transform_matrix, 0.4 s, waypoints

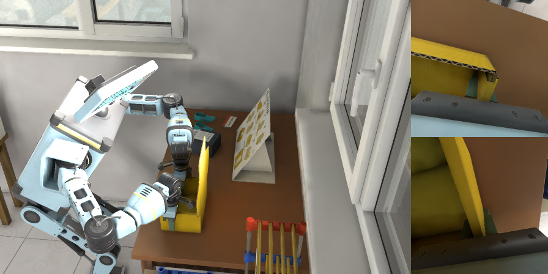R 463 -287 24, 0 1 -100, -6 -100 -1, 19. L 478 -72 22, 0 0 -100, 4 100 0, 9. Base. Camera 670 -1514 1253, -5 83 -55, 100 6 -1
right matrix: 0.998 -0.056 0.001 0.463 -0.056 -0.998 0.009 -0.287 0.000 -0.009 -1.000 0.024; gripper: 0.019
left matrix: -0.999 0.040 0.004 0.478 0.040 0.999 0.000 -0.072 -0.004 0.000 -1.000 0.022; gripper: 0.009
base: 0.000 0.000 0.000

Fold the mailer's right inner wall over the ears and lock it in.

right matrix: 0.999 -0.054 -0.004 0.463 -0.054 -0.999 -0.002 -0.290 -0.004 0.002 -1.000 0.028; gripper: 0.000
left matrix: -1.000 0.030 -0.001 0.479 0.030 0.999 0.014 -0.068 0.001 0.014 -1.000 0.017; gripper: 0.000
base: 0.000 -0.001 0.000
